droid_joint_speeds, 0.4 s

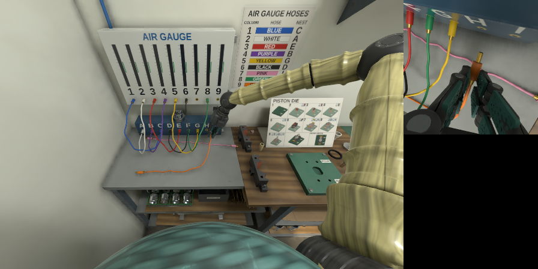R joints 121 43 39 108 -61 -41 53, 730 -193 968, 7 32 -95, -20 -93 -32, 13. Torso joints 711. Base. Camera 131 -17 1563, 70 -14 -70, -19 -98 0

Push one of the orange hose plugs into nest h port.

[-0.22, -0.11, 0.04, -0.20, 0.06, 0.07, -0.16, 1.00, 0.001, 0.000, 0.000, 0.000]
